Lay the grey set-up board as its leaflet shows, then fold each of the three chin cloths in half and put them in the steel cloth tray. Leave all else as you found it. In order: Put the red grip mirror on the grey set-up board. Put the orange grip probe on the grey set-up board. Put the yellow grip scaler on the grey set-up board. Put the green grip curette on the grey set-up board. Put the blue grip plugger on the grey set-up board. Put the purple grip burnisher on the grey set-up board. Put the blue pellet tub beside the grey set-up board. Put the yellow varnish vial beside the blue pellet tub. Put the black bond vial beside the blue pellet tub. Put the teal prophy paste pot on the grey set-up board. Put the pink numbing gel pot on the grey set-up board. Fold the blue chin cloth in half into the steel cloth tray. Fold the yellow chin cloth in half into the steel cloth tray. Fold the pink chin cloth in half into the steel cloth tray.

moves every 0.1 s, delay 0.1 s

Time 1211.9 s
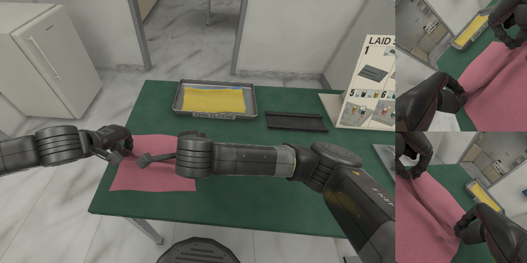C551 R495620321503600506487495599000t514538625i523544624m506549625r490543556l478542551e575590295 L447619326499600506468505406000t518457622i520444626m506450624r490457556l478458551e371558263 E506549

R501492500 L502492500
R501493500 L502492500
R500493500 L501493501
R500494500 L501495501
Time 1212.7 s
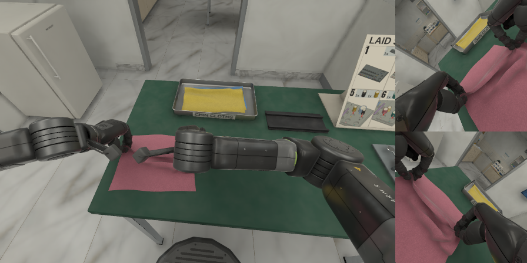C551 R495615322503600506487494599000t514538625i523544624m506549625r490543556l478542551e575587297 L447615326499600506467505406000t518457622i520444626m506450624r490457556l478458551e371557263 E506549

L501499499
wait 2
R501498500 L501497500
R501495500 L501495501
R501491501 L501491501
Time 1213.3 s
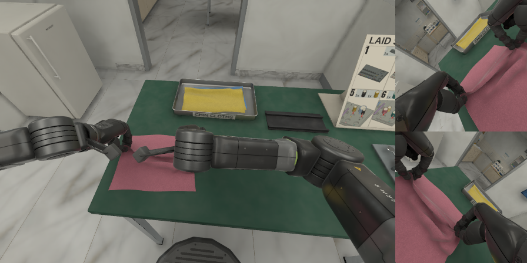C551 R495614322503600506487495599000t514538625i523544624m506549625r490543556l478542551e575587297 L447614326499600506468505406000t518457622i520444626m506450624r490457556l478458551e371557263 E506549

R502488502499500501500 L501488502
R502486503e501489505 L501486502499500499500
R502485503e502485507 L501485503
R502486503499500501500e502483507 L501485503499500500500
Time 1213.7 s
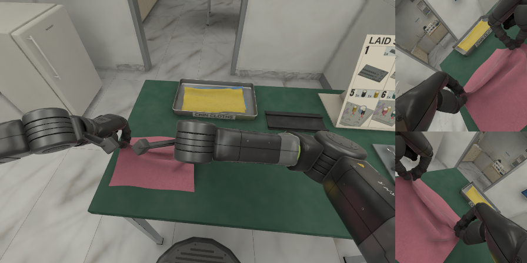C551 R496610323502600505487495599000t514538625i523544624m506549625r490543556l478542551e575584298 L448610327500600505468505406000t518457622i520444626m506450624r490457556l478458551e371556263 E506549

R503486503e502484506 L501486503499500500500
R503485503e502484506 L501485503499500500500
R503485503e502484506 L501485503499500500500
R503486503499500501500e502484505 L502485503
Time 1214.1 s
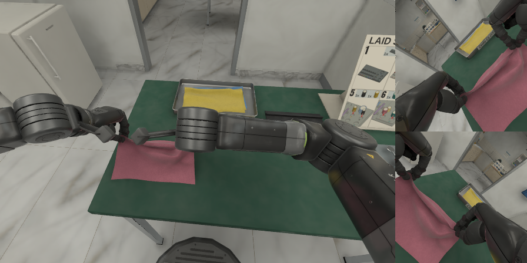C551 R496604324501600504487496599000t514538625i523544624m506549625r490543556l478542551e576578301 L447604329500600504468503405000t518457622i520444626m506450624r490457556l478458551e371555264 E506549

R503486503e502484504 L502486503499500500500
R503486503499500500500e502483504 L502486503
R503485503499500500500e502482504 L503485504499500500500
R504486503e503483504 L503486503
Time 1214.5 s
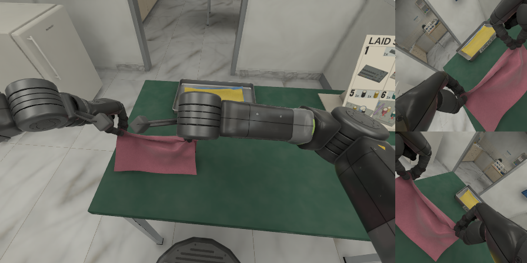C551 R497599326501600502487498599000t514538625i523545624m506549625r490543556l478542551e577571303 L448599330500600502468502405000t518457622i520444626m506450624r490457556l478458551e372554266 E506549

R504486504499500500500e503483504 L503486503499500500500
R504486504499500500500e503483503 L503486503
R503485503e503482502 L503485504
R504485503499500500500e503483502 L502486503499500501500
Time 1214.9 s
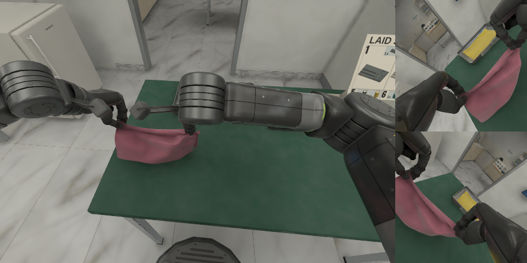C551 R498593327501600501487499599000t514538625i523545624m506549625r490543556l478542551e579564304 L449593332500600501468501405000t518457622i520444626m506450624r490457556l478458551e373553268 E506549

R504486503e503484502 L503486503
R504487503e503484501 L503487503
R503489502e503484500 L502488503
R502492501499500501500e503487500 L501492501499500500500
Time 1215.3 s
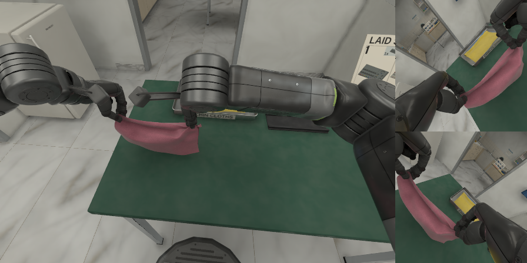C551 R499588329501600500487500599000t514538625i523545624m506549625r490543556l478542551e580557305 L450588333499600500468500405000t518457622i520444626m506450624r490457556l478458551e374552271 E506549

R502496500e502490500 L501496500
R502498499500500500500e501494500 L501497500
R501498499
hold
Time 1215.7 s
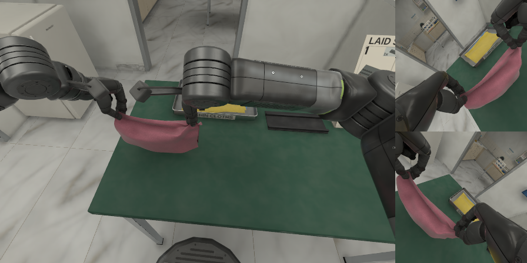C551 R499587329500600499487501599000t514538625i523545624m506549625r490543556l478542551e581553305 L450586334500600499468499405000t518457622i520444626m506450624r490457556l478458551e375552273 E506549

hold
hold
hold
hold
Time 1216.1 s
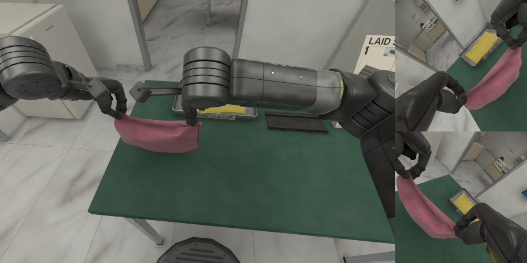C551 R499587329500600500487500599000t514538625i523545624m506549625r490543556l478542551e581552305 L450587334500600499468499405000t518457622i520444626m506450624r490457556l478458551e375552273 E506549

hold
hold
hold
hold
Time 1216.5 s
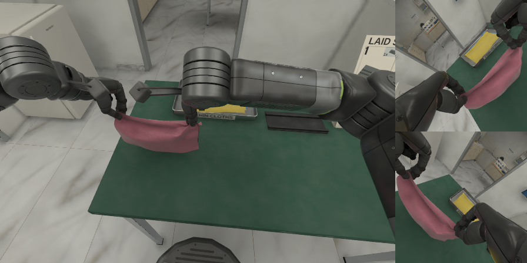C551 R499587329500600500487500599000t514538625i523544624m506549625r490543556l478542551e581553305 L450587334500600499468499405000t518457622i520444626m506450624r490457556l478458551e375552273 E506549

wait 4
L501499499
hold
R502499499
R504499500 L503499500
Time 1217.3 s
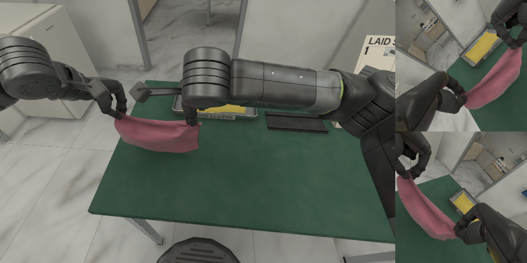C551 R499587329500600500487500599000t514538625i523544624m506549625r490543556l478542551e581553305 L450587334500600499468499405000t518457622i520444626m506450624r490457556l478458551e375552273 E506549

R506499501 L505499501
R510500503 L509500503
R513500505 L513500504501500500500
R515500506 L515500505
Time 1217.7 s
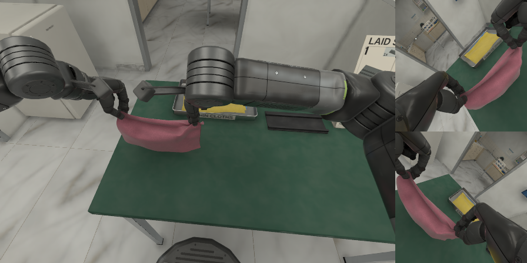C551 R501587330500600500487500599000t514538625i523544624m506549625r490543556l478542551e583553304 L452587335500600499468499405000t518457622i520444626m506450624r490457556l478458551e376552275 E506549

R516500506 L515500505
R516500505501499500500 L515500506
R516500505 L515500506e508498514
R516500505 L515500505501501500500e510499514
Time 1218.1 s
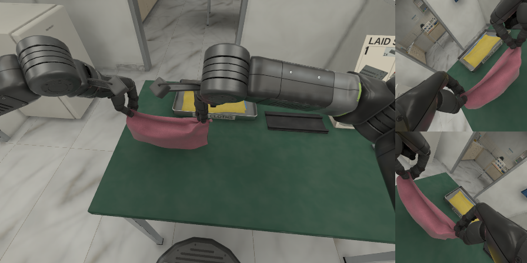C551 R507587333500600500487500599000t514538625i523544624m506549625r490543556l478542551e589554302 L458587337500600500468500405000t518457622i520444626m506450624r490457556l478458551e379553281 E506549

R516500506 L515499505e509500513
R516500506 L515500506
R515500506501500500500 L514499506
R516500506 L514500505
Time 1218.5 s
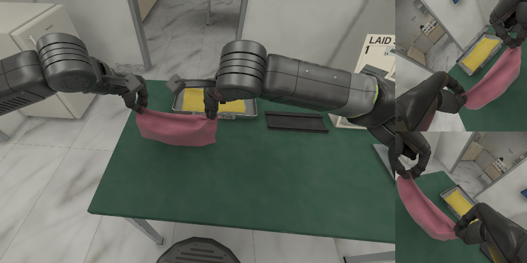C551 R513587336500600500486500599000t514538625i523544624m506549625r490543556l478542551e594554299 L464587340500600501467501406000t518457622i520444626m506450624r490457556l478458551e383553287 E506549

R516500505 L515500505
R516500505 L515500505501501500500
R516500505501499500500e514498492 L515500505
R515500506 L515500505
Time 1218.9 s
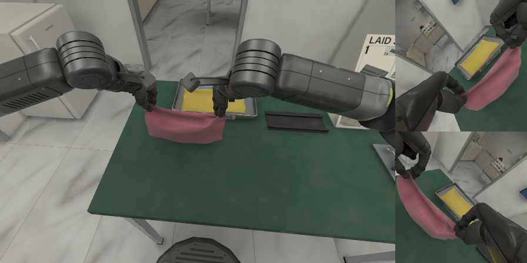C551 R519588338500600501486499599000t514538625i523544624m506549625r490543556l478542551e599555297 L470588343500600501466501406000t518457622i520444626m506450624r490457556l478458551e388553292 E506549

R516500506 L515500506
R516500506 L515500506
R516499506 L514500506501500500500
R515500505 L514500505
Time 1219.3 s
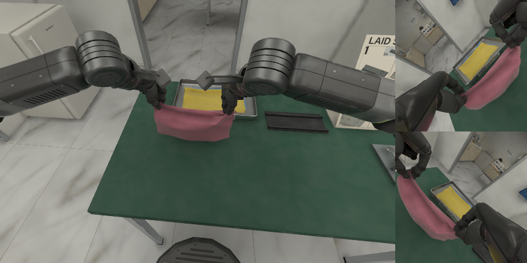C551 R525588341500600502485498599000t514538625i523544624m506549625r490543556l478542551e604555294 L476589346500600501466501406000t518457622i520444626m506450624r490457556l478458551e393554297 E506549

R515500505 L514500505501501500500
R515500506501499500500 L515500505
R516500506 L515500506
R515501506 L514500506
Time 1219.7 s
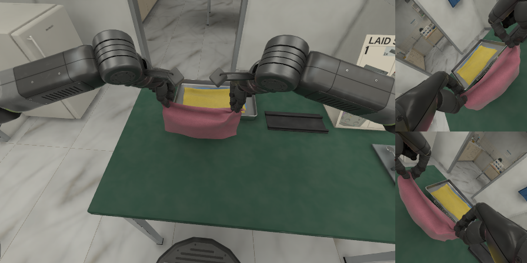C551 R531589344500600502485498599000t514538625i523544624m506549625r490543556l478542551e608555291 L482589348500600502465502406000t518457622i520444626m506450624r490457556l478458551e398555301 E506549

R514501506 L512501506501500500500
R512502507 L511502507
R511502507 L509503507501501500500
R509503508501500500500 L507504509
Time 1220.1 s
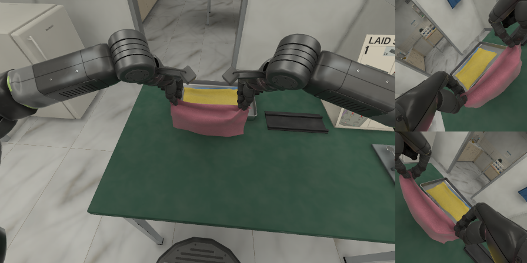C551 R537590347500600502484498599000t514538625i523544624m506549625r490543556l478542551e611556288 L487590351500600503465502406000t518457622i520444626m506450624r490457556l478458551e403556305 E506549

R508504509502500499500 L506505509502500500500
R506506510 L504506510
R504507511502500500500 L502507511502500500500
R503508512 L501507512
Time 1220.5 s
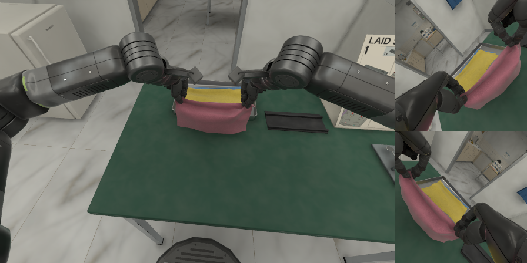C551 R540592351501600504484496599000t514538625i523544624m506549625r490543556l478542551e612557287 L490592355500600504465504407000t518457622i520444626m506450624r490457556l478458551e406557307 E506549

R502507512502500500500 L501507512502500500500
R502506513 L500506513
R501506513502500499500e497500503 L500506513502500500500e503500502
R502506513502500499500 L500505513502500500500
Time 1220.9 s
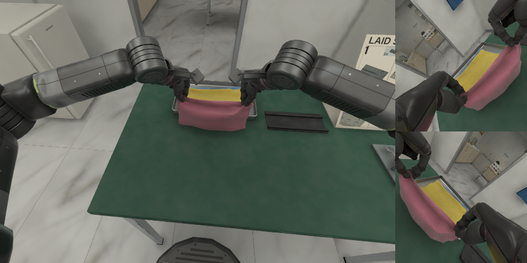C551 R541595357501600506484494599000t514538625i523544624m506549625r490543556l478542551e611559287 L491595361500600506465506407000t519457622i520444626m506450624r490457556l478458551e408559307 E506549

R502504514502500500500 L500504514502500500500
R502504514502500500500 L500503514502500500500
R502503514502500500500 L500503514502500500500
R502503514502500500500 L500503514
